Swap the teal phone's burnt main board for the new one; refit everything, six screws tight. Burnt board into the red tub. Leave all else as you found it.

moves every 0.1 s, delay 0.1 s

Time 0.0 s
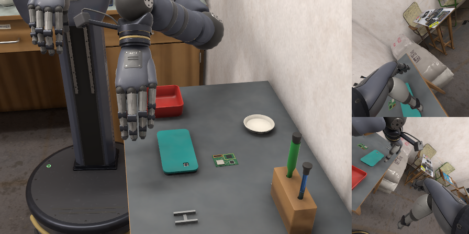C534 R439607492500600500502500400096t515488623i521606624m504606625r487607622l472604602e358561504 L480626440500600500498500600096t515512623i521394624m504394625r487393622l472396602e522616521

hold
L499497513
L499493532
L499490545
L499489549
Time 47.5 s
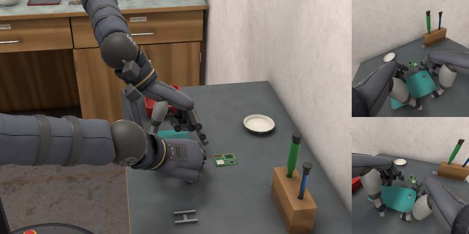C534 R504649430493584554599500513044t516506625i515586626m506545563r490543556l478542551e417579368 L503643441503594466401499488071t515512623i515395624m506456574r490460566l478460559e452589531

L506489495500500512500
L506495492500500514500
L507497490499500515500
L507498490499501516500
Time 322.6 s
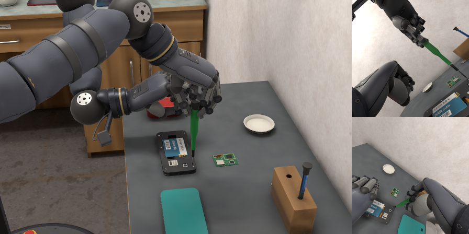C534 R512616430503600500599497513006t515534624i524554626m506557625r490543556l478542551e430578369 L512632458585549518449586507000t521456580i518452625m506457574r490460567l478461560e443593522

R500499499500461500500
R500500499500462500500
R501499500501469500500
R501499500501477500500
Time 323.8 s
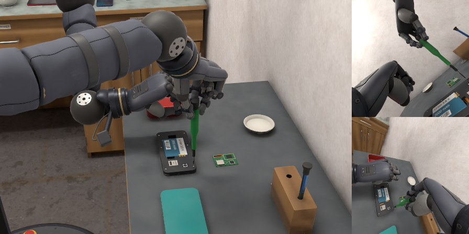C534 R512616430502600503553496584006t515534624i524554626m506557625r490543556l478542551e437562358 L512632458585549518449586507000t521456580i518452625m506457574r490460567l478461560e443593522

R500500500500465500500
R501500500500461500500
R501499501500462500500
R500499501501469500500
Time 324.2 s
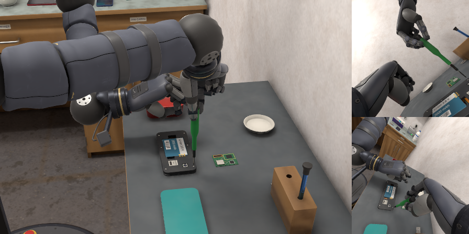C534 R512616430500600504510496599006t515534624i524554626m506557625r490543556l478542551e444561362 L512632458585549518449586507000t521456580i518452625m506457574r490460567l478461560e443593522

R499500500501477500500
R499500499500487500500
hold
R500500500
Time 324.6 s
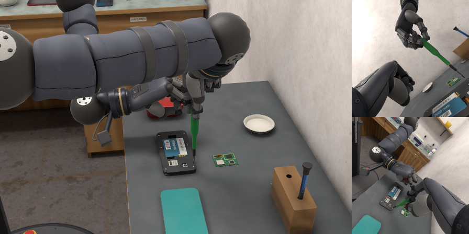C534 R511616430499600505481495598006t515534624i524554626m506557625r490543556l478542551e452561367 L512632458585549518449586507000t521456580i518452625m506457574r490460567l478461560e443593522

R500501500
hold
hold
hold
R500499500500492500500
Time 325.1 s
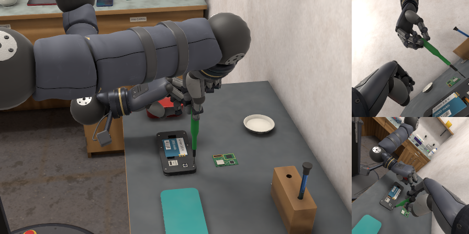C534 R511616430499600504481496598006t515534624i524554626m506557625r490543556l478542551e452561367 L512632458585549518449586507000t521456580i518452625m506457574r490460567l478461560e443593522

R500499500500483500500
R500499501500473500500
R501500501500465500500
R501500501500461500500
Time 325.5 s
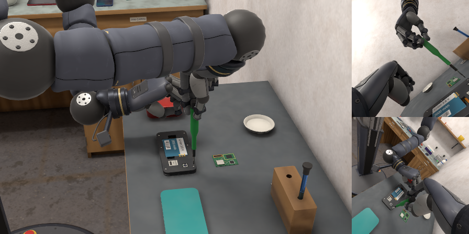C534 R511616429498600504453496588006t515534624i524554626m506557625r490543556l478542551e457560372 L512632458585549518449586507000t521456580i518452625m506457574r490460567l478461560e443593522

R500499500500462500500e526488527
R500499500500469500500
R500499499500478500500
R499500499499488500500
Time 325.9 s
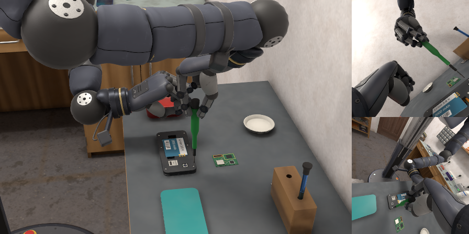C534 R512616430496600503416495555006t515534624i524554626m506557625r490543556l478542551e467556383 L512632458585549518449586507000t521456580i518452625m506457574r490460567l478461560e443593521

hold
R500501500
hold
hold
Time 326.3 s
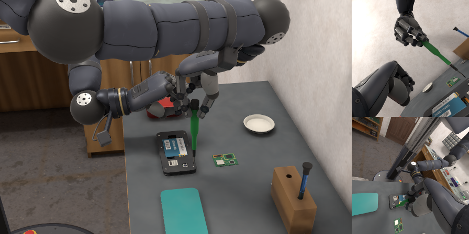C534 R511616429496600502413496549006t515534624i524554626m506557625r490543556l478542551e469556385 L512632458585549518449586507000t521456580i518452625m506457574r490460567l478461560e443593521

hold
R500499501500489500500
R500499501500476500500
R500499501500463500500e520479520
R500500501500455500500e524468520
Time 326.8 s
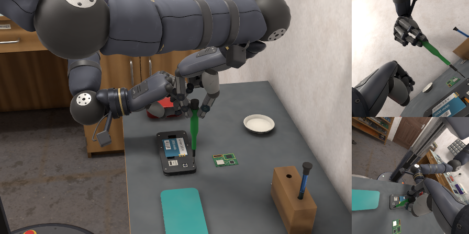C534 R511616429496600502406496534006t515534624i524554626m506557625r490543556l478542551e471555388 L512632458585549518449586507000t521456580i518452625m506457574r490460567l478461560e443593521

R501499500500459500500e519473518
R500499500500470501500e511482513
R500499499500484500500
R500500499
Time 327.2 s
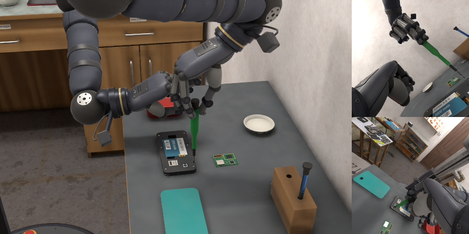C534 R512616430495600499403495477006t515534624i524554626m506557625r490543556l478542551e479544395 L512632458585549518449586507000t521456580i518452625m506457574r490460567l478461560e443593521

hold
R500501500
hold
hold
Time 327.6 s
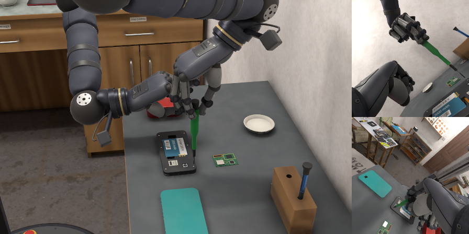C534 R512616429496600499404496473006t515534624i524554626m506557625r490543556l478542551e479543396 L512632458585549518449586507000t521456580i518452625m506457574r490460567l478461560e443593521

hold
hold
R499499500500511500500
R499499500500524500500
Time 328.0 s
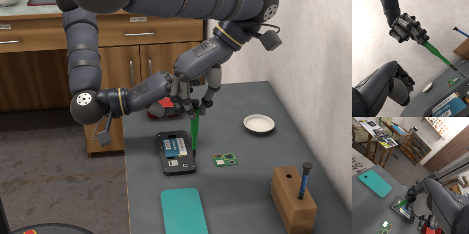C534 R512616429496600499403496475006t515534624i524554626m506557625r490543556l478542551e479543396 L512632458585549518449586507000t521456580i518452625m506457574r490460567l478461560e443593521

R500500499500538500500e492504481
R500500499500549500500
R499499500500554500500
R499500500501553500500e475506458
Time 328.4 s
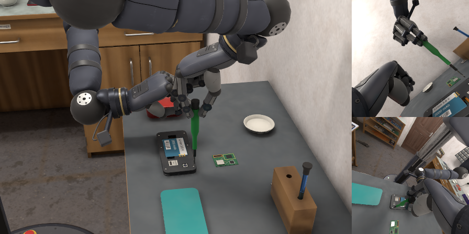C534 R512616430496600501410496544006t515534624i524554626m506557625r490543556l478542551e473547384 L512632458585549518449586507000t521456580i518452625m506457574r490460567l478461560e443593522

R499499500501544500500
R499499500501532500500
R500500501500517500500
R500500501500506500500
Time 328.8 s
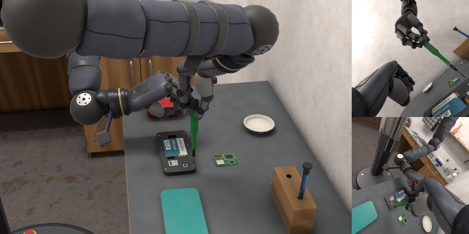C534 R511616429497600504440496580006t515534624i524554626m506557625r490543556l478542551e466548374 L512632458585549518449586507000t521456580i518452625m506457574r490460567l478461560e443593521

hold
R500501500
hold
hold
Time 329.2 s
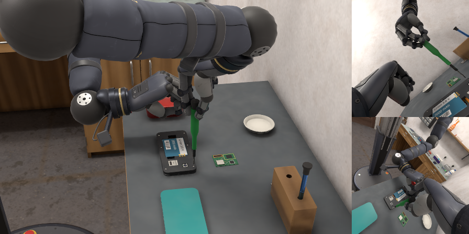C534 R511616430497600504442496581006t515534624i524554626m506557625r490543556l478542551e465548372 L512632458585549518449586507000t521456580i518452625m506457574r490460567l478461560e443593521

hold
hold
R500499501500511500500
R500499501500524500500
R499499499500538500500e474498470
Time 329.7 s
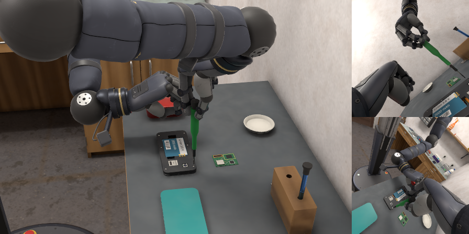C534 R512616430497600504447496585006t515534624i524554626m506557625r490543556l478542551e464548371 L512632458585549518449586507000t521456580i518452625m506457574r490460567l478461560e443593521

R499499499500548499500
R499500499500549499500
R500500500501544499500e475491475
R500500501501539500500
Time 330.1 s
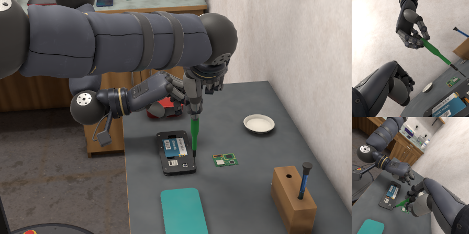C534 R511616429501600504515496599006t515534624i524554626m506557625r490543556l478542551e450546356 L512632458585549518449586507000t521456580i518452625m506457574r490460567l478461560e443593521

R500499502501534500500
R500499502501525500500
R500499501500513500500
R500500500500504500500
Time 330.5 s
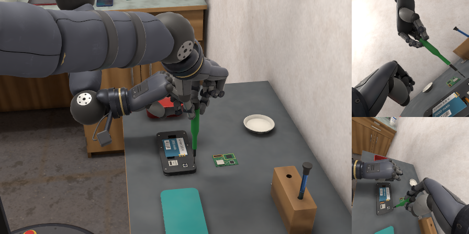C534 R512616430503600504553495585006t515534624i524554626m506557625r490543556l478542551e446544353 L512632458585549518449586507000t521456580i518452625m506457574r490460567l478461560e443593521

R500501500
hold
hold
R500500500
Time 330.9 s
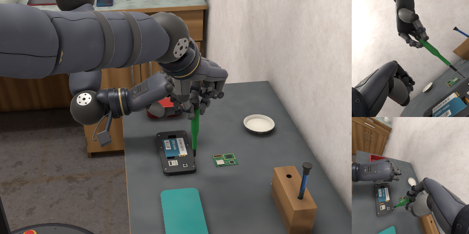C534 R512616430503600504556495583006t515534624i524554626m506557625r490543556l478542551e446544353 L512632458585549518449586507000t521456580i518452625m506457574r490460567l478461560e443593521

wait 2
R500499500499510500500
R500499500499520501500
R499499501500529501500e485523502
R500500501500536500500e480539508
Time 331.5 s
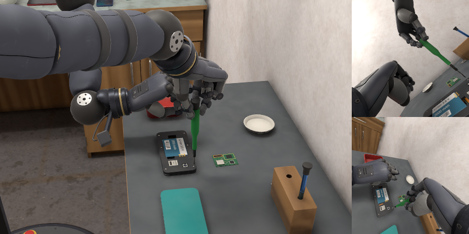C534 R512616430503600503567496574006t515534624i524554626m506557625r490543556l478542551e445545353 L512632458585549518449586507000t521456580i518452625m506457574r490460567l478461560e443593521

R500500501500541499500
R501499500500545499500
R502499500500548499500
R501500501499548500500t501513496m500493497
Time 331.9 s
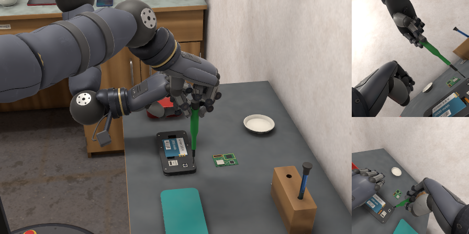C534 R512616430504600501597496525006t515534624i524554626m506557625r490543556l478542551e439561358 L512632458585549518449586507000t521456580i518452625m506457574r490460567l478461560e443593522

R500500501499541500500
R500500501499532500500
R499501500499520501500
R500500500
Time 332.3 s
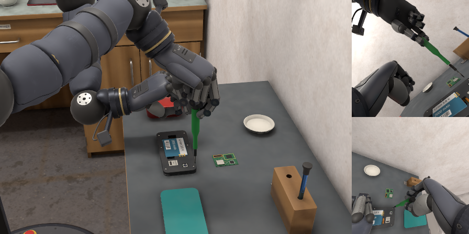C534 R512616430504600499592496462007t515534624i524554626m507557625r490543556l478542551e442574373 L512632458585549518449586507000t521456580i518452625m506457574r490460567l478461560e443593522

R500500500500502500500
R500501500500500500500e502498499
hold
hold
